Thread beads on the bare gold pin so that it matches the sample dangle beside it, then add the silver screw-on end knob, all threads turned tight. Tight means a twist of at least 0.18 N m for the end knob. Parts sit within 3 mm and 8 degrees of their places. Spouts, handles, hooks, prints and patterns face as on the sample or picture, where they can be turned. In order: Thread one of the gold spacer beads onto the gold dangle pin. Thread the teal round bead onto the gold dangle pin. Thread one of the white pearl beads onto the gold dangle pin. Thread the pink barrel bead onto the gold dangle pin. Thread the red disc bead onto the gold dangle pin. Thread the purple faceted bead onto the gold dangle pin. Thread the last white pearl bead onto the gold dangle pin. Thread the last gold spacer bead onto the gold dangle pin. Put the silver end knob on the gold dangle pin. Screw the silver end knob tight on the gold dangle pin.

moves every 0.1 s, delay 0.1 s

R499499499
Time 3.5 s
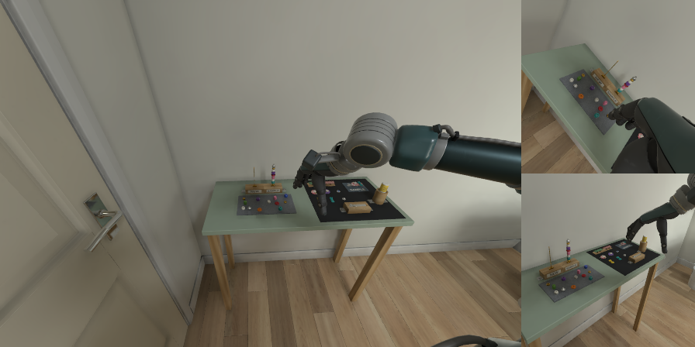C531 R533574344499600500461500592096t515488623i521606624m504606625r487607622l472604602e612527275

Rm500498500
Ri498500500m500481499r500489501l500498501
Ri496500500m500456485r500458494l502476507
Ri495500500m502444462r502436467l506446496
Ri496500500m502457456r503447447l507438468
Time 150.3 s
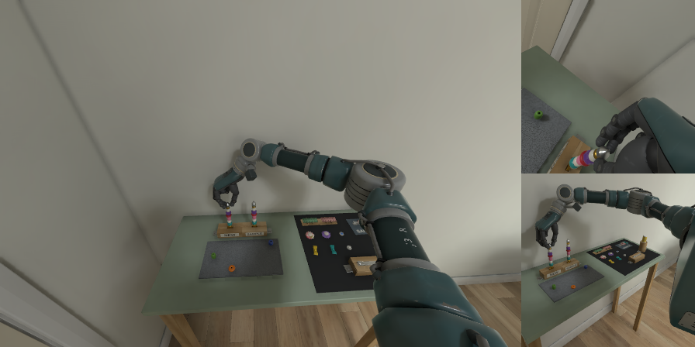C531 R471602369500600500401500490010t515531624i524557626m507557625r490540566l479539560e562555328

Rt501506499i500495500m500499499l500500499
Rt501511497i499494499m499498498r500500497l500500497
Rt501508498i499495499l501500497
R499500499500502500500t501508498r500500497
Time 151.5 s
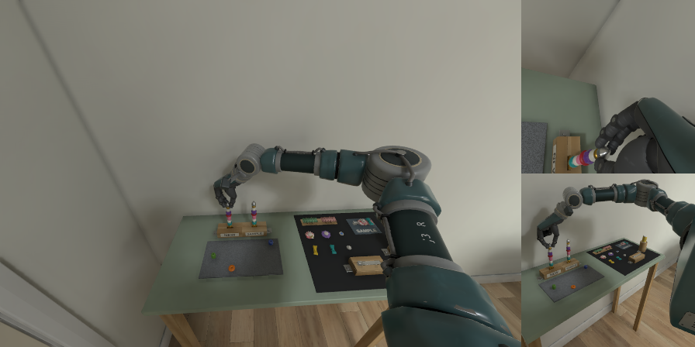C531 R471602369501600500416500553008t514533624i524555625m506556625r490540559l479540553e568544325

R498499499501544500500r499501498
R498499499501546500500t502509497m500496498l500501499
R498499499501547500500t502510497i499494498r499501499
R499499499501548500500t502511497r500502499e461491506
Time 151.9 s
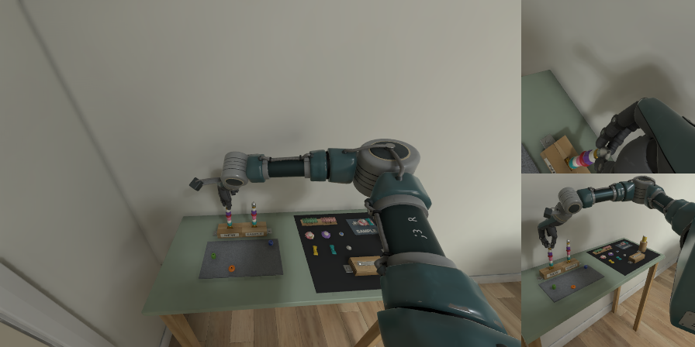C531 R470603368500600500463500593008t514533624i523555625m506556625r490541557l479541551e560542327

R499499499500549500500
R499499498500548499500e454496504
R499499498500548499500e452497502
R499499498500548500500
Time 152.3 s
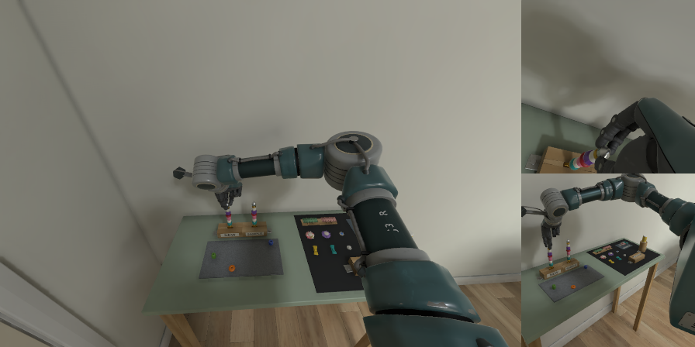C531 R470603369500600500530500595007t514533624i524555625m506556625r490543556l478541551e544539329

R499499498500547500500e458506499
R499499498500544500500e459498495
R499499498500535499500e464496494
R499498498500523500500
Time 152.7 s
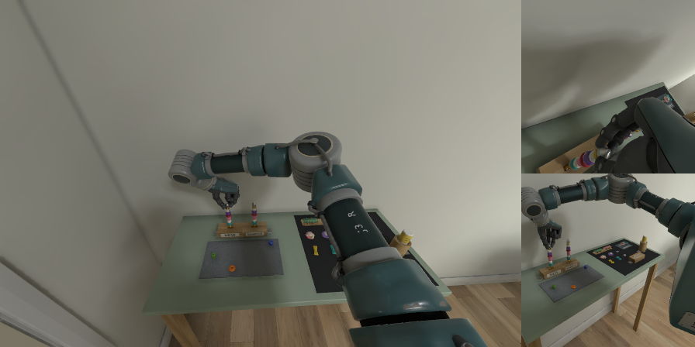C531 R470603369500600500583500556007t514533624i524555625m506556625r490543556l478541551e527539328

R500499499500513500500
hold
Rt503510497i498493497
hold
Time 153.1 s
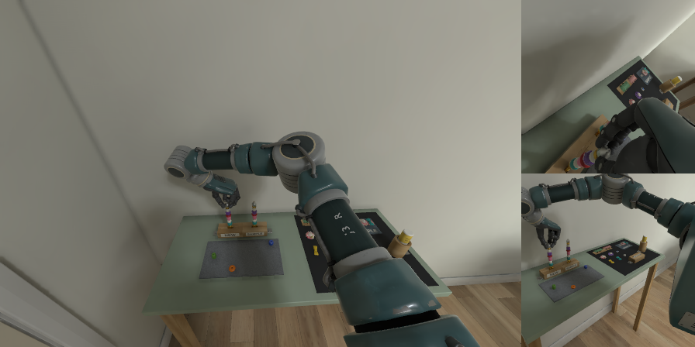C531 R471603369500600500594499535007t514533624i524555625m506556625r490543556l478541551e521539327

Rt503509498
Rt502506498i499495498m500498499
Rt501503499i500497499m500499499
Rt500501500i501500500m500501500
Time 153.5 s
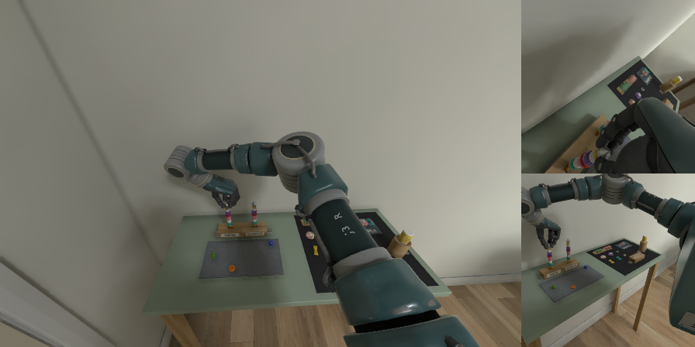C531 R470603369500600500594499535008t515533624i523555625m506556625r490543556l478541551e521539327

Rt500499500i500501500
Rt500499500i499502500m500502500
Rt500498500i499502500m500502500
Rt500497500i499503500m500504500
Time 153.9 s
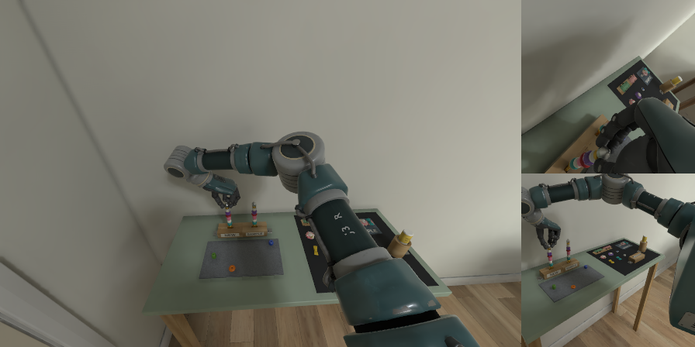C531 R470603369500600500594500535011t514531624i524557625m506558625r490543556l478541551e521539327

Rt500494500i500510500m500508500r500499502l501498502
Rt501496500i500508500r500498506l500498505
Rt501499500r500498504l500499504
Rr500497504l500499503
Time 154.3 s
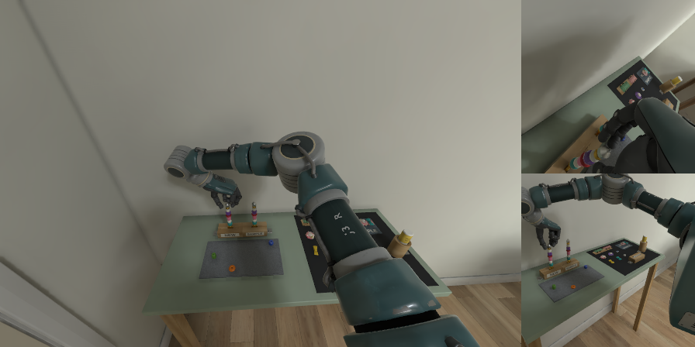C531 R470603369500600500594500535024t515526624i523566625m506565625r490541559l478539554e521539327

R499499498500496500500r500499505l500500502
R499499498500491501500
R500499499500481501500l501500502e513493501
R501499499500469500500r500500502
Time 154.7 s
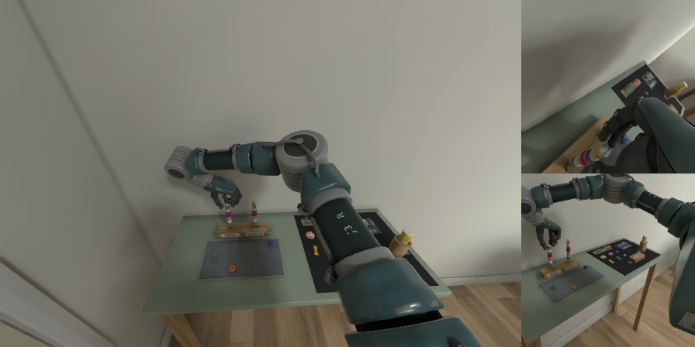C531 R470603369500600500590500544024t515527624i523566625m506566625r490540565l478539557e523539328

R500499498500459500500r500500501l501500502
R500499498500455500500l500500502e537490500
R500499499500453500500
R500499499500453500500
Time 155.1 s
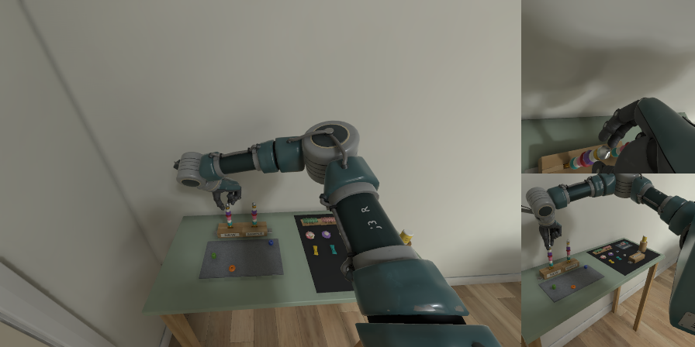C531 R470603369500600500550500587024t515527624i523566625m506566625r490540566l479539559e535534328

R500500498500453500500e544501497
R500500498500453500500
R500499499500452501500
R500500500500452501500e538511495
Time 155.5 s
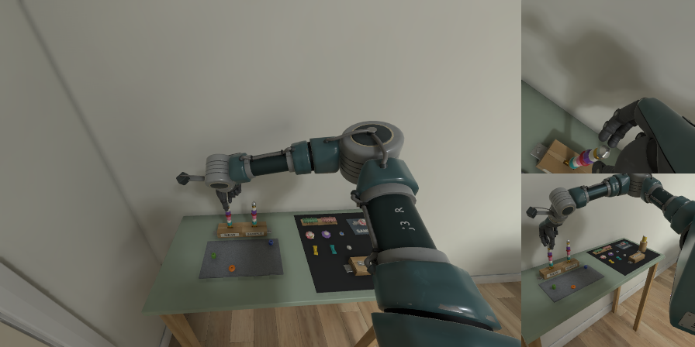C531 R470602368501600500483500599024t515527624i523566625m506566625r490540566l479539559e552534327

R501500500500455501500
R500499499500458500500
R500500500499460500500
R500500500499461500500
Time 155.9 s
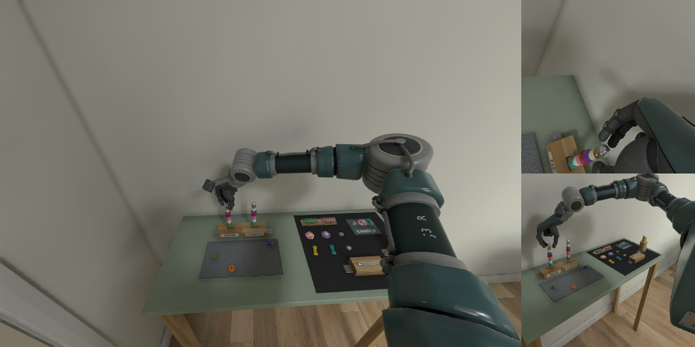C531 R470603368500600500427500569024t515527624i523566625m506566625r490540566l479539559e565539325

R499499500500462501500
R500499499500461501500e497531506
R500500498500459500500
R499500498500466500500
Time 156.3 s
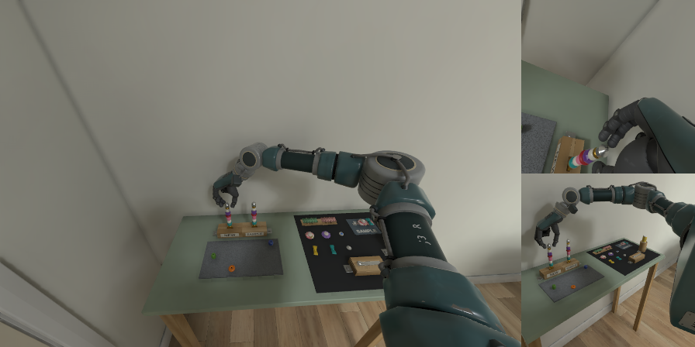C531 R471602369500600499402500520024t515527624i523566625m506566625r490540566l479539559e567548326

R498499498500477501500
R499499498501487500500
hold
hold
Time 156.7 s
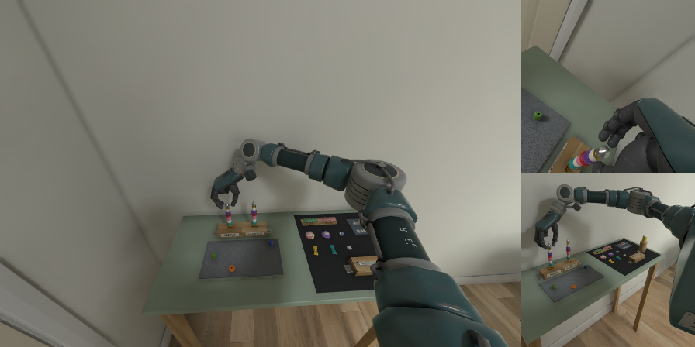C531 R470602368500600500401500490024t515527624i523566625m506566625r490540566l479539559e562554328

Rt500501500i500499500
Rt500505500i500495500m500496500
hold
Rt500504500i500495500m500496500
Rt500504500i500495500m500496500
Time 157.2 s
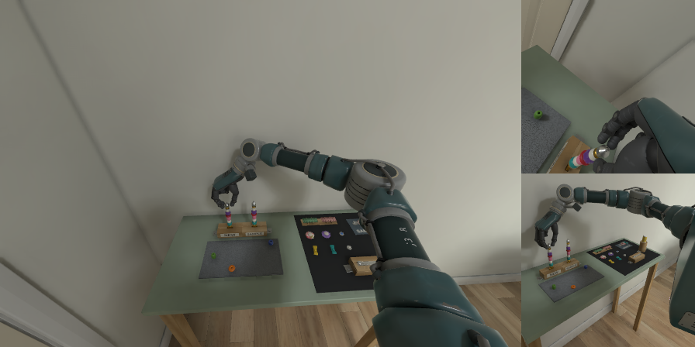C531 R470602369500600500401500490016t515531624i523562625m506563625r490540566l479539559e562554328

Rt500504500i500495500m500496500
Ri500495500m500496500
Rt500499500i500499499m500496500
Ri500500499m500495500
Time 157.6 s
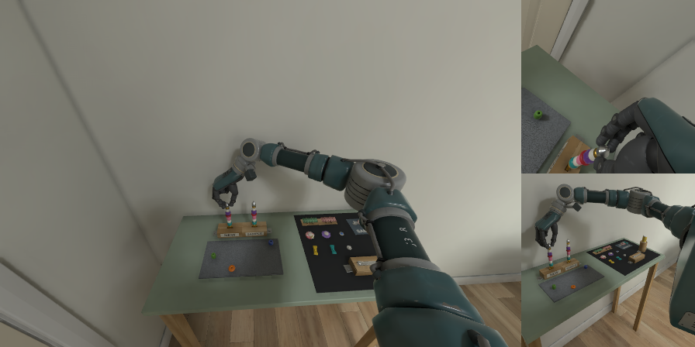C531 R470602369500600500401500490010t515533625i524558626m506559625r490540566l479539559e562554328

Rm500498500
Rt500507498i500496499m500500499
Rt501512497i499494499m500499498r500500497l500500498
Rt500510498m500499499l501500497
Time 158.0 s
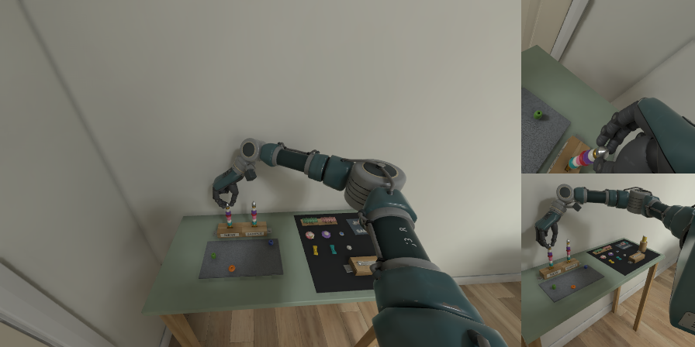C531 R470602369500600500401500490010t515533624i524558625m506557625r490540566l479539559e562554328

R500500499500504500500t501509498m500497499r500500497
R500500499500511500500i499494498r500500497l501501497
R500500498500522499500r500500497e512489495
R500500498500533499500l500500498
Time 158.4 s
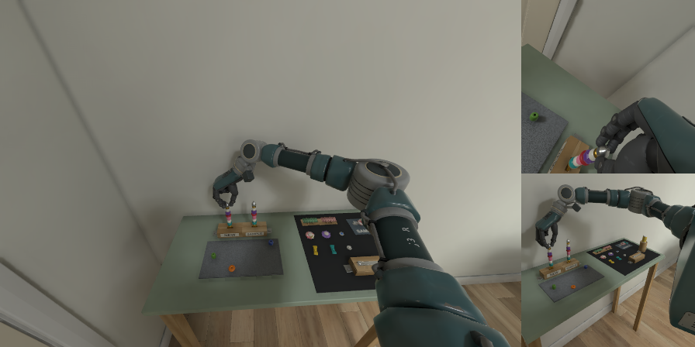C531 R470602369500600500400500501008t514534624i524557625m506558625r490540562l479540556e563554328

R500500498500539500500r500500497l500500498
R499500499501540500500t503508498l500500498
R499500498501540500500t504509497m500496498r500501497l500501498
R499500498500540500500t504510497i499494498l500501498
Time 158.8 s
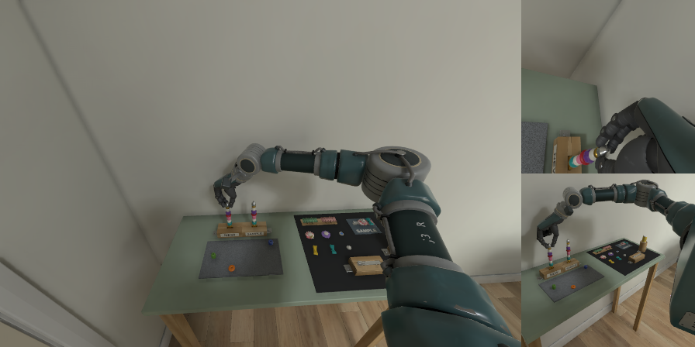C531 R470602369501600500415501553008t514534624i524557625m506558625r490540559l479540553e567546326

R499500498500541500500t504511497i498493498m499495498e488494503
R499499499500543500500r500501499l500501499
R498499499501546500500l500501499
R498500499501548500500m500496498r499501499e464491507
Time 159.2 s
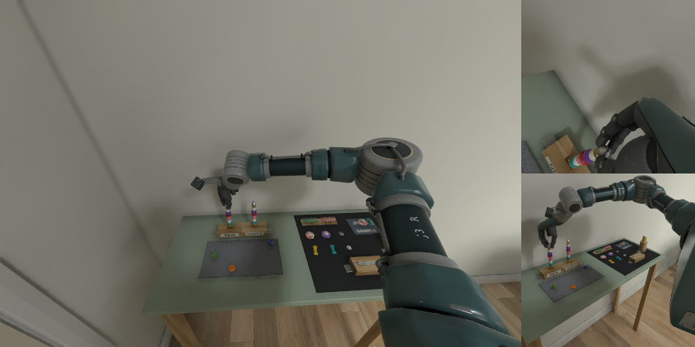C531 R471603368500600499460501592007t514535624i524557626m506557625r490541557l478541551e563541326

R498500498501548500500
R499499498500548499500
R499500498500548499500r500502499e453495503
R499500499500548500500
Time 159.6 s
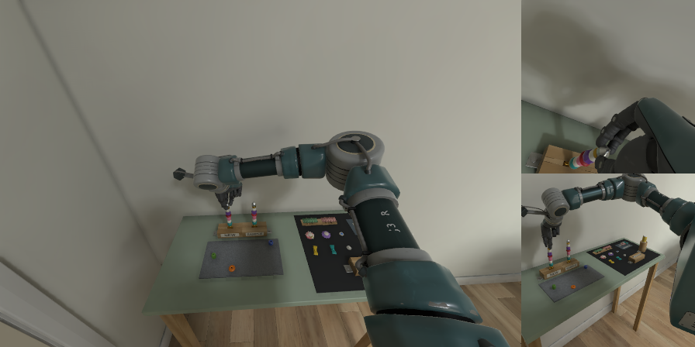C531 R470603368500600500527500596007t514535624i524557626m506557625r490542556l478542551e547539329

R499499499500548500500e456501499
R499500498499546499500
R499500498500542499500e461501495
R499499498500531500500t504509497m500497499e471495494
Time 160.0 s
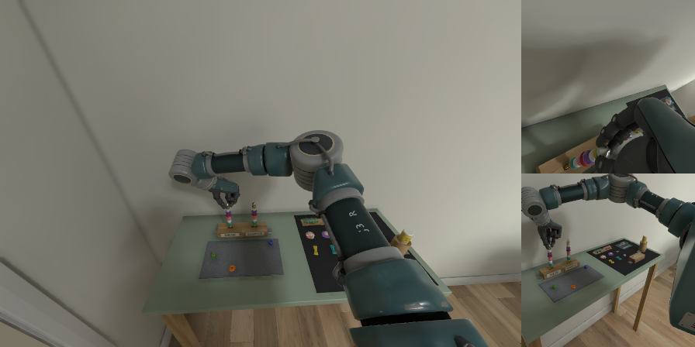C531 R470603368500600499581500558007t514535624i524557626m506557625r490543556l478542551e529539329

R499499499500520500500t504510497
R500499499500510500500t504508498i499494498m500498499
hold
hold
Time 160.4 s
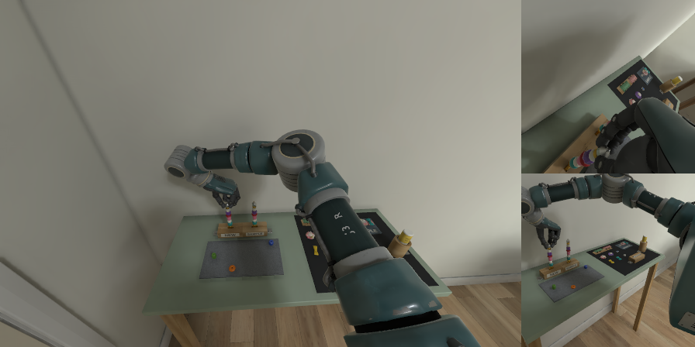C531 R471603369500600500594500535007t515534624i524557626m506557625r490543556l478542551e521538327

Rt502506498i499495498
Rt501502500i499498500m500499500
Rt500499500i500501500m500501500
Rt500499500i500501500
Rt500498500i500502500m500502500
Rt500498500i500503500m500503500
Rt500495500i500506500m500506500r500499501l500500501
